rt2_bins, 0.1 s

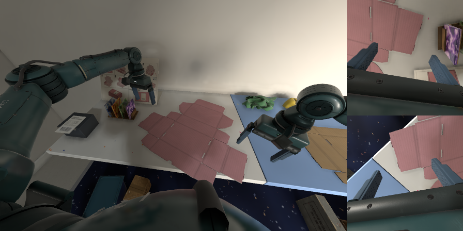R 385 -207 144, 4 13 -99, 34 93 14, 102. L 569 279 150, -5 -12 -99, 35 93 -13, 106. Base. Head 13 42. Camera 109 19 492, 72 17 -67, 23 -97 0

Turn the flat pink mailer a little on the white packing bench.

0 138 136 115 127 128 128 101 130 116 114 129 127 128 93 128 128 128 128 128
